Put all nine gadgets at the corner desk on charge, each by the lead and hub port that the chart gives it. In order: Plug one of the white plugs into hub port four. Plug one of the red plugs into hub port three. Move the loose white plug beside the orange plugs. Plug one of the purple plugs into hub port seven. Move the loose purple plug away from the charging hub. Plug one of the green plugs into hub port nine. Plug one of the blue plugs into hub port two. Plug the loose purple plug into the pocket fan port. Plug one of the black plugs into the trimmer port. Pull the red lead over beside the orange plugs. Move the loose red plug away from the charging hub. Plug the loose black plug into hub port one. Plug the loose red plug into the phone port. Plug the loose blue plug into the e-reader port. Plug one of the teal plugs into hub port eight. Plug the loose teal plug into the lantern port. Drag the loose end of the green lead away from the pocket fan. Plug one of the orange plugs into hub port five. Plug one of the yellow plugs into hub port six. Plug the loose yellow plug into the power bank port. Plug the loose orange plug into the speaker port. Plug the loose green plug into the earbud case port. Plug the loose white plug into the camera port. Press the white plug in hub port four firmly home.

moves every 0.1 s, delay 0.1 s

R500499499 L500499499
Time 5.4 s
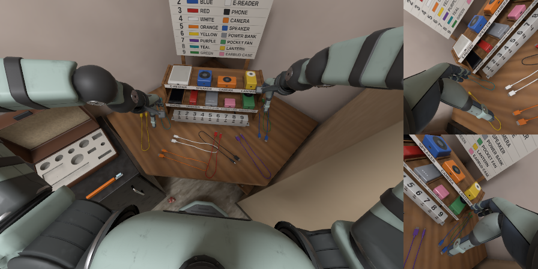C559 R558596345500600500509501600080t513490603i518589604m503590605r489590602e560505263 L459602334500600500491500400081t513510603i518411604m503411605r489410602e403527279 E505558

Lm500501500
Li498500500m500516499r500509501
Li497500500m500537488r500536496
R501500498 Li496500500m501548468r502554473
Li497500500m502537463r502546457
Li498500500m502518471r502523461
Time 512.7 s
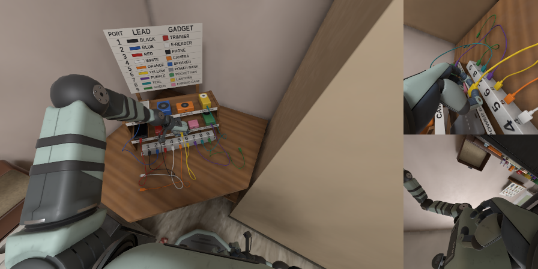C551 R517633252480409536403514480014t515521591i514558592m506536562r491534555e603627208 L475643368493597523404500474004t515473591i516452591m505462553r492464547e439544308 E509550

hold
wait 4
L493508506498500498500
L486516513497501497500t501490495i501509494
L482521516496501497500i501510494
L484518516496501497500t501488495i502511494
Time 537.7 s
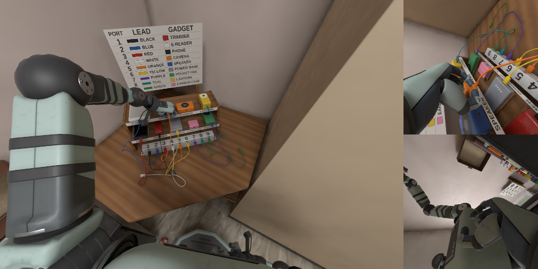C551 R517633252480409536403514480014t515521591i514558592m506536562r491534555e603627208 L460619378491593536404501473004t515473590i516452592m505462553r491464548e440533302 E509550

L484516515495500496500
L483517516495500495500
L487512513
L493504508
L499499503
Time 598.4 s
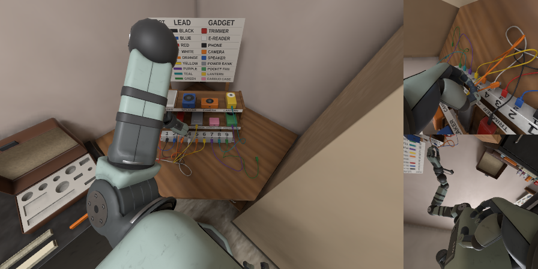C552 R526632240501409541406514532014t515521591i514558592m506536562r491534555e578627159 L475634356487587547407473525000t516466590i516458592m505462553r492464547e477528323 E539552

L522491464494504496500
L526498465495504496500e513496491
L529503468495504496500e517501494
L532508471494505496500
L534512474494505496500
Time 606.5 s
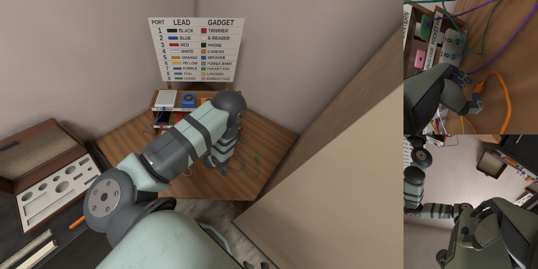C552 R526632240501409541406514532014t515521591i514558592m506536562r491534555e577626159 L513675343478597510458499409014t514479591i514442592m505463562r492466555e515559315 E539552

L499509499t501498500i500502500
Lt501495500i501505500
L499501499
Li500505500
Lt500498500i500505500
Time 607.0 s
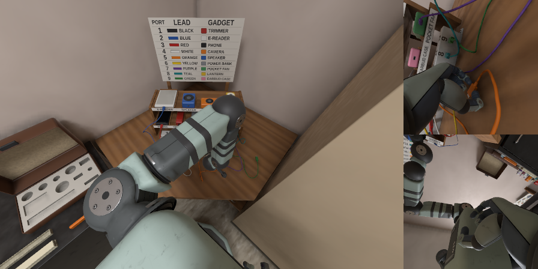C552 R526632240501409541406514532014t515521591i514558592m506536562r491534555e578626159 L513678343478597510458500409008t515475591i515446591m505463562r492466555e516563316 E539552

hold
Lt500498500i501504501
Lt500498500i500504501
Lt500501499i500501500
Lt500497498i500504498m500500498r500500498
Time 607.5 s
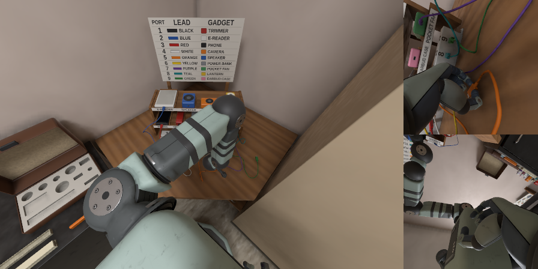C552 R526632240501409541406514532014t515521591i514558592m506536562r491534555e578626159 L513678343478597510458500409004t515473591i515451592m505463562r492466555e516563316 E539552

Lt501496498i501505498m500500497
Lr500500497
Lm500500497
Lr500500498
L499501499m500500497r500500498
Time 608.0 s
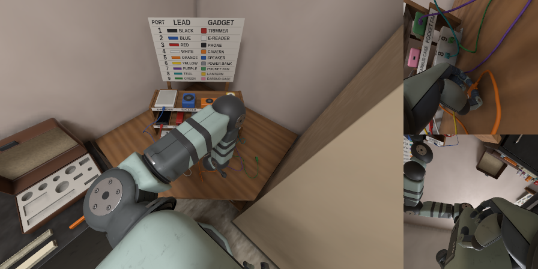C552 R526632240501409541406514532014t515521591i514558592m506536562r491534555e578626159 L513678343478597510458500409004t515473590i515452591m505463558r492466552e516563316 E539552

L498498498500501500500t500494498i501505498r500500498
L497483496500504499500t501489495i502510495m500500498r500499498
L495467494500507499500t501486493i502513493m500500498r500499498
L493461493500513500500t501490495i501509495m500500498r500499498
L492465493500520500500t501492497i500507496m500500498r500499498
L492469494499524500500m500499498r500499498e471463509
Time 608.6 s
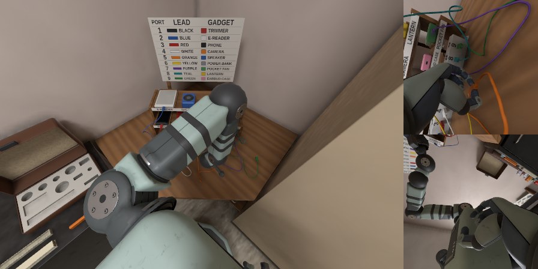C552 R526632240501409541406514532014t515521591i514558592m506536562r491534555e577626159 L512668341479597512448500414003t515473590i517452592m505463555r492465549e514552315 E539552

L492473496499525499500t501491496i501508495e467466511
L492474498499525499500t501490495i501510494e466472510
L492473499500525499500t501487494i502512493e459476513
L491468502500526499500t502486493i503513492e447474514
L488464505500527499500t502484491i503515490
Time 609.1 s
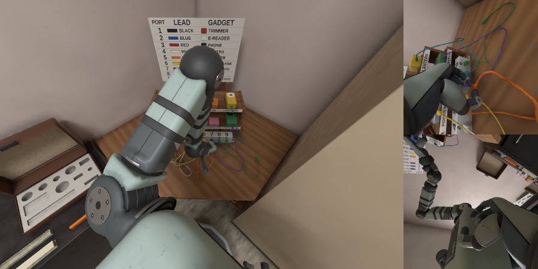C552 R526632240501409541406514532014t515521591i514558592m506536562r491534555e578627159 L508653340486597520417500444004t515473591i515452592m505462553r492464547e497536319 E539552

L485462510499527498500i503515490
L483463515499526498500t502483491
L480464524500521499500
L476467533500516500500
L474471541500512500500t501487493i502512493r500499499
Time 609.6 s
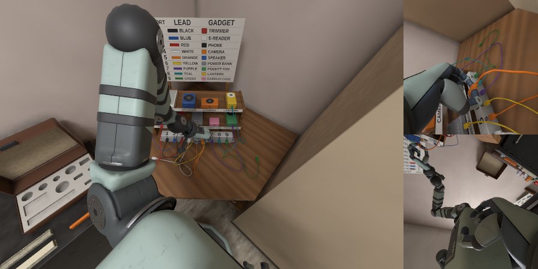C552 R527632240501409541406514532014t515521591i514558592m506536562r491534555e578626159 L500633347497597524401501486004t515473591i515452592m505462553r492464547e470522319 E539552

L474475546500509500500t500492496i501508496
L478480551500506500500i501508495
L485484554500504500500t501490495i501510494
L491489548t502488494i503511493
L496493538500501500500t502487493i502513492
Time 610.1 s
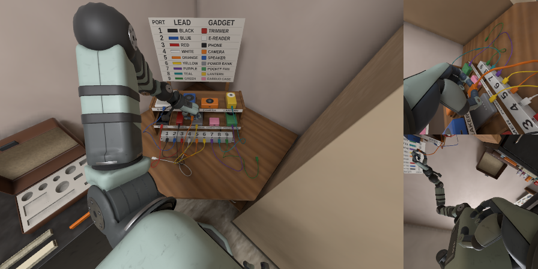C552 R527632240501409541406514532014t515521591i514558592m506536562r491534555e578627159 L488621373501597524400501501004t514473591i516452592m505462553r492463546e458523321 E539552

L498495521t502485492i502514491
L499497506t502487493i503513492
L500498499i502512492
Lt501492496i501508495
hold
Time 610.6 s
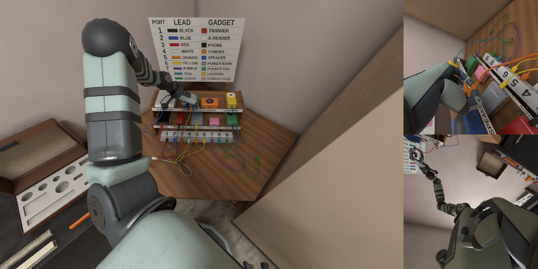C552 R526632240501409541406514532014t515521591i514558592m506536562r491534555e578626159 L487619383501597523400501502004t514473591i515452592m505462553r492463546e455528324 E539552

hold
Li501507496
hold
hold
hold
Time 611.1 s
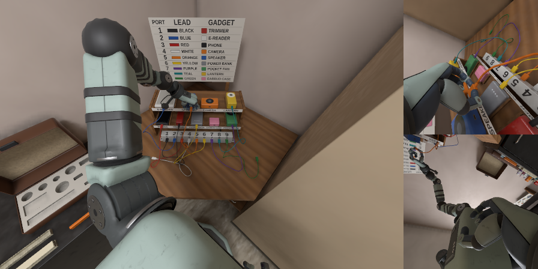C552 R527632240501409541406514532014t515521591i514558592m506536562r491534555e578626159 L487619383501597524400501502004t514473591i515452592m505462553r492463546e456528324 E539552

hold
hold
hold
L499501500
L495507507498500500500t501489495i502510494
L491513515496500499500i502511494
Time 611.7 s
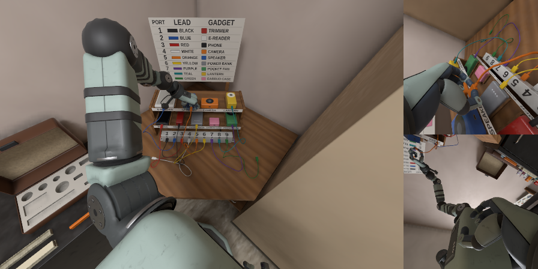C552 R526632240501409541406514532014t515521591i514558592m506536562r491534555e578627159 L487619383501597524400501502004t514473591i515452592m505462553r492463546e456528325 E539552

L489517520496499498500
L488517519496499498500t501488494
L492510514
L497502509
hold
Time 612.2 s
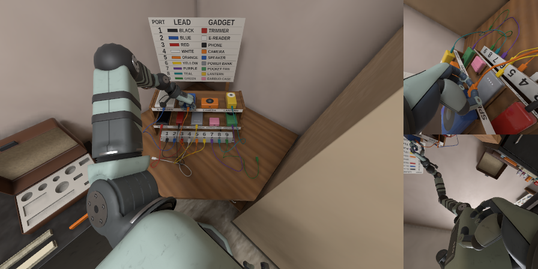C552 R527632240501409542406514532014t515521591i514558592m506536562r491534555e578626158 L482627392503599517400503501004t514473591i515452592m505462553r492463546e450541331 E539552

hold
hold
hold
hold
L500499499
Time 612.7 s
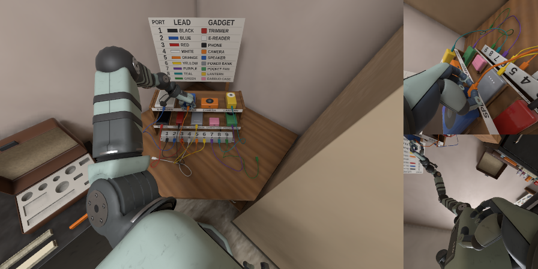C552 R526632240501409542406514532014t515521591i514558592m506536562r491534555e578626159 L482627393503598517400503501004t514473591i515452592m505462553r492463546e449542332 E539552

hold
L500500499501499499500
L500500499502499497500
L500500499503499497500
L500500500503500497500
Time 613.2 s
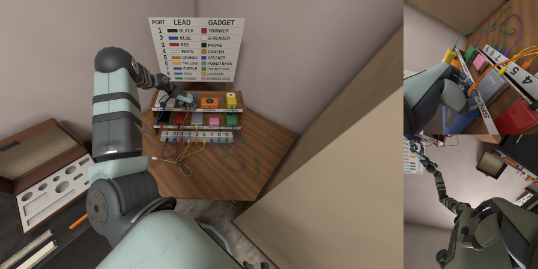C552 R526632240501409541406514532014t515521591i514558592m506536562r491534555e578626159 L482627393505598519400505500004t514473591i515452592m505462553r492463546e449542332 E539552

hold
L499500499
hold
hold
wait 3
L501498499
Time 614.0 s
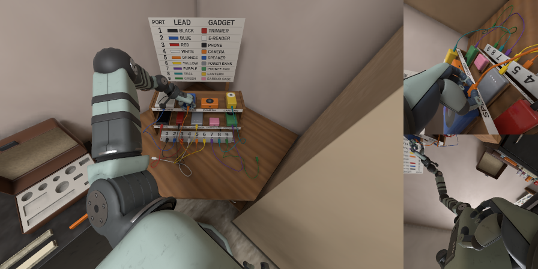C552 R527632240501409541406514532014t515521591i514558592m506536562r491534555e578626159 L482627394507598521400507500004t514473591i515452592m505462553r492463546e448543332 E539552

hold
L501498498
hold
hold
hold
hold
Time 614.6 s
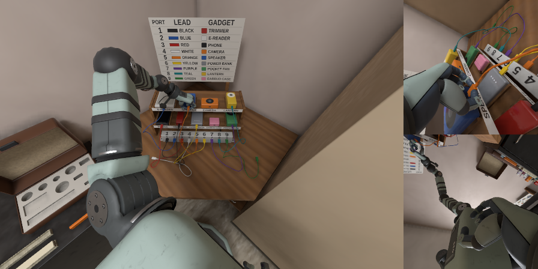C552 R527632240501409541406514532014t515521591i514558592m506536562r491534555e578626159 L483627394507597521400507500004t514473591i515452592m505462553r492463546e448543332 E539552

L499499499
hold
L499499500
L500499501
hold
L500499501
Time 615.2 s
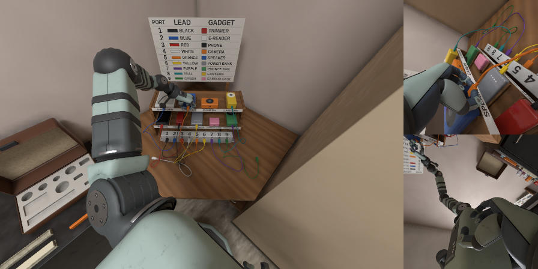C552 R527632240501409541406514532014t515521591i514558592m506536562r491534555e578626159 L482627394507598521400507500004t514473591i515452592m505462553r492463546e448543332 E539552

L500499502501500500500
L500499502t502488494i503512492
Lt502485492i503514490
Lt502483491i504516489
L500500501t502481489i504518487
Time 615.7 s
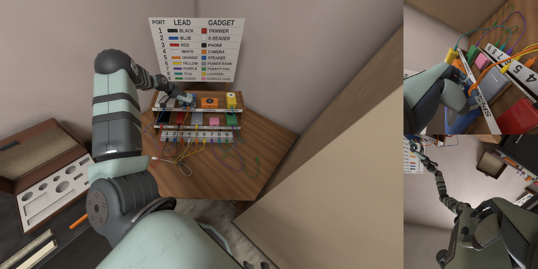C552 R527632241501409541406514532014t515521591i514558592m506536562r491534555e578627159 L482627395507597522400507500004t515473591i515452592m505462553r492463546e448544333 E539552

Lt503479487i505519485
Lt503477485i505521483
hold
hold
hold
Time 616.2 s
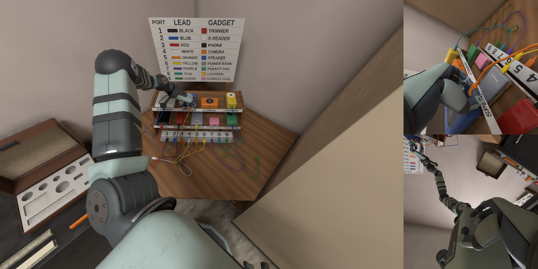C552 R527632241501409541406514532014t515521591i514558592m506536562r491534555e578627159 L483627395507597522400507500003t516473591i515452592m505462553r492463546e448544333 E539552

hold
hold
hold
hold
hold
L499499499501501502500
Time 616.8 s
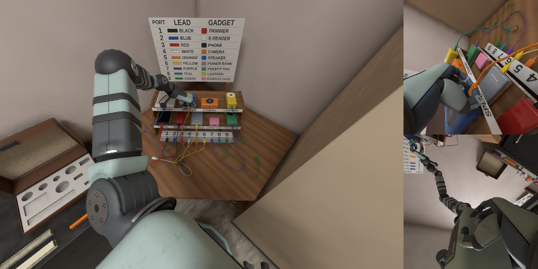C552 R527632240501409541406514532014t515521591i514558592m506536562r491534555e578627159 L483627395507597522400507500003t516473591i516452592m505462553r492463546e448544333 E539552

L499500499501503504500
L499500499501505505500
L499500499501505504500
L499500499501504504500
L499500500501503504500
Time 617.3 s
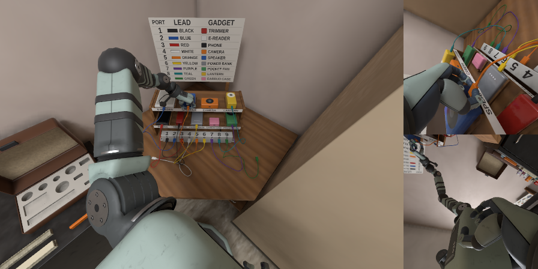C552 R527632240501409541406514532014t515521591i514558592m506536562r491534555e578627159 L482627395503597523400502506003t516473591i516452592m505462553r492463546e450543333 E539552

hold
Lt501477484
L500500501501500500500
hold
hold
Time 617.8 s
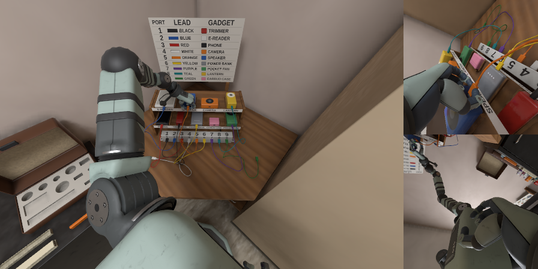C552 R527632240501409541406514532014t515521591i514558592m506536562r491534555e578627159 L482627395500597524400498509003t516473591i516452592m505462553r492463546e452543333 E539552

hold
hold
hold
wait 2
L499499501t500476482i505522481
L499499502
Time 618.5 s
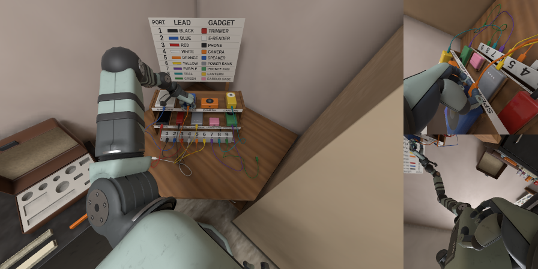C552 R527632241501409541406514532014t515521591i514558592m506536562r491534555e578627159 L482627396500597525400498509003t516473591i516452592m505462553r492463546e452543333 E539552

L499500503i505523481
L499500504
L499500504501501500500
L499500505
hold
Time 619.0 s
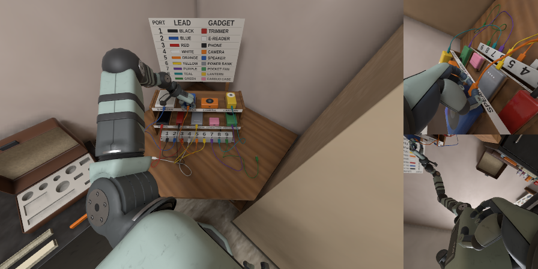C552 R527632241501409541406514532014t515521591i514558592m506536562r491534555e578627160 L482627396500597525401498510003t516472591i516452592m505462553r492463546e452544334 E539552

hold
hold
hold
hold
hold
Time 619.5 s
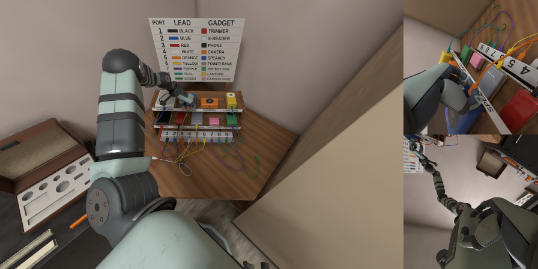C552 R527632241501409541406514532014t515521591i514558592m506536562r491534555e578627160 L482627397500597525401498510003t515472591i516452592m505462553r492463546e452544334 E539552

L499500504500498499500
L500500505500497499500
L500500506501497499500
L499500507501498499500
L499500508501498499500
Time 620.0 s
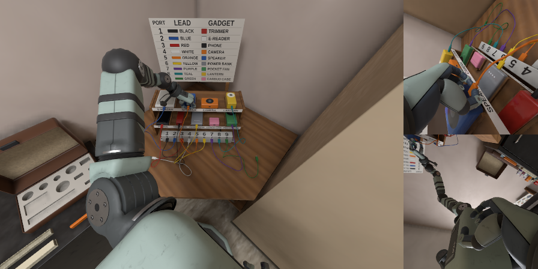C552 R527632241501409541406514532014t515521591i514558592m506536562r491534555e578627160 L482627397501597525400499507003t516472591i516452592m505462553r492463546e452544335 E539552

L499500509
L499500509
L499501508t503476482i505523481
hold
hold
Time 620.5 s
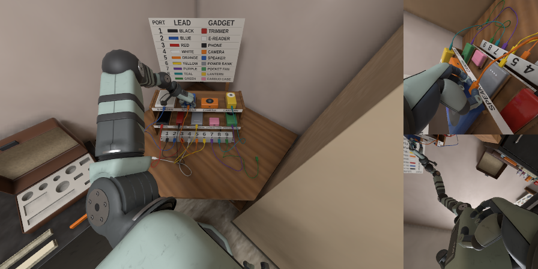C552 R527632241501409541406514532014t515521591i514558592m506536562r491534555e578627160 L482627398501597526400499506003t516472591i516451592m505462553r492463546e451544334 E539552

hold
hold
hold
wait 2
L498501502t500481488i504519486
Lt500493496i501507496
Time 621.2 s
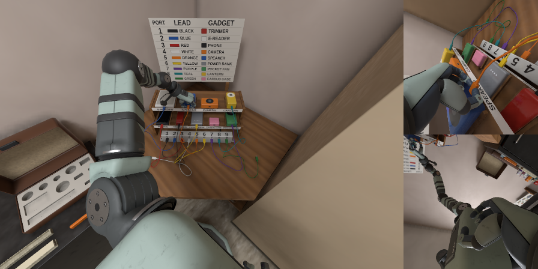C552 R527632241501409541406514532014t515521591i514558592m506536562r491534555e578627160 L482627398501597526400499507003t517472591i515452592m505462553r492463546e451545335 E539552

Lt500501500i500500501
Li500499500
Lt500501500i500499500
Lt500501500i500499499
Lt500503500i500497500
Lt499505499i499494499m500501502r500501502
Lt498503500m500501504r500501504
Lt498500500i500498499m500501508r500501504
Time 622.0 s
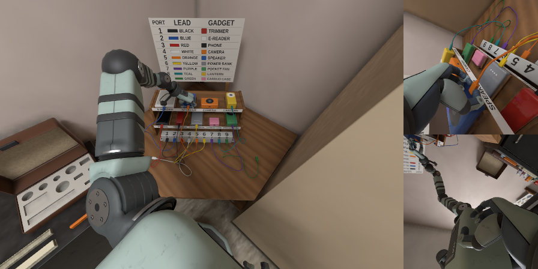C552 R527632241501409541406514532014t515521591i514558592m506536562r491534555e578627160 L482627398501596526400499507009t517476591i515447592m505462553r492463547e451544334 E539552

L499500501t498500500i500498500m500501509r500501504
L500495499i500499500r500501504
L500488496m501499507r500501504
L500477489m501498506r500501504
L501469481500500500500t499502500i499499500m500499501
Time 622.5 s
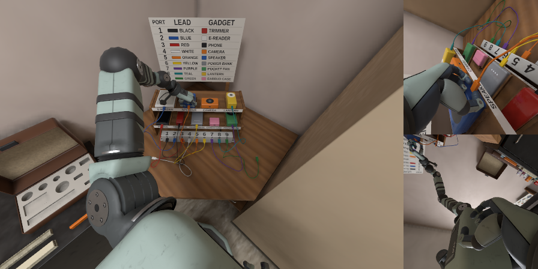C552 R527632240501409542406514532014t515521591i514558592m506536562r491534555e578627159 L482625397501597526400499506011t515477590i515444592m505464563r492465553e451542332 E539552

L508472469m500500498
L516482459i500499500m500500496
L526490451m500500498
L535494447
L543501449499501500500
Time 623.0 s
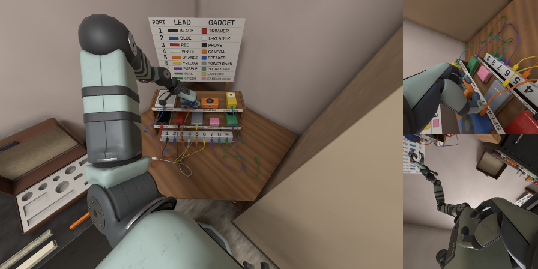C552 R527632240501409541406514532014t515521591i514558592m506536562r491534555e578627159 L488615381501596526400500506014t514479590i514443592m506463563r492466556e458525322 E539552

L549508454
L552514459
L553516462
L554520466500501501500
L555523471
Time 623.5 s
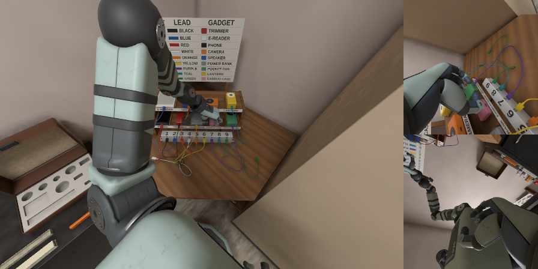C552 R527632240501409541406514532014t515521591i514558592m506536562r491534555e578627159 L514619358502597526400500507014t514479590i514442592m505463563r492466556e476518313 E539552

L556527477
L556530482
L556532484500501500500
L556534485
L554537490
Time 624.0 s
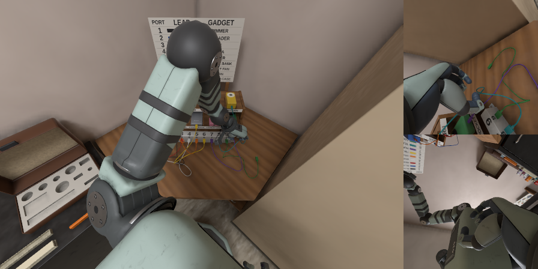C552 R526632240501409541406514532014t515521591i514558592m506536562r491534555e578626159 L544634346501597525400499509014t514479590i514442592m505463563r492466556e499528311 E539552

L551541497
L546547505500501500500
L540549512
L532544514
L523534512
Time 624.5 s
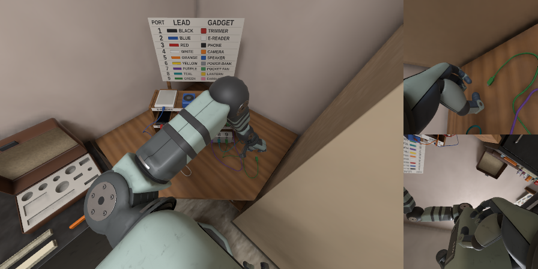C552 R526632240501409541406514532014t515521591i514558592m506536562r491534555e577626159 L571657345501597524400499510014t514479590i514442592m505463563r492466556e515552314 E539552

L511518508
L503505503
hold
hold
hold
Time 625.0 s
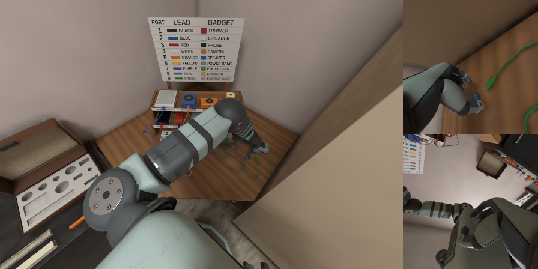C552 R526632240501409541406514532014t515521591i514558592m506536562r491534555e577626159 L578667348501597525400499509014t514479590i514442592m505463563r492466556e517565315 E539552

hold
L498499501
L497500502
hold
hold
hold
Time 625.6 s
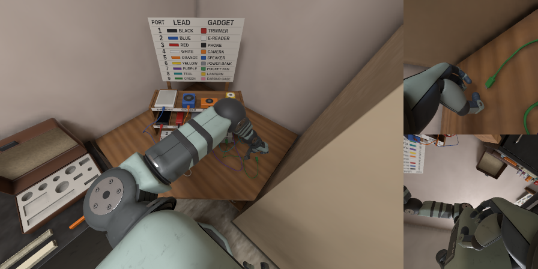C552 R526632240501409541406514532014t515521591i514558592m506536562r491534555e577626159 L577667349501597525400499509014t514479590i514442592m505463563r492466556e517565316 E539552

L501510491500501499500
L502520484499502499500
L501523487499501499500
L500518495
L499514499
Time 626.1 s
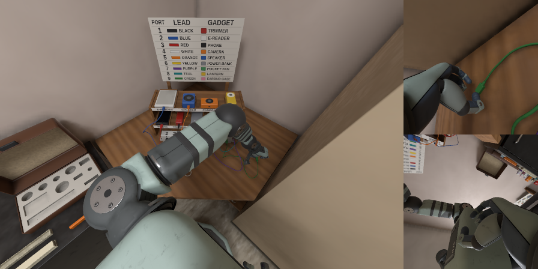C552 R526632240501409541406514532014t515521591i514558592m506536562r491534555e577626159 L578674345503597524401500511014t514479590i514442592m505463563r492466556e518570315 E539552

L498509500t500499500i500502500
L498504500t501495500i501505500
hold
Li500505500
Lt500498500i500504500
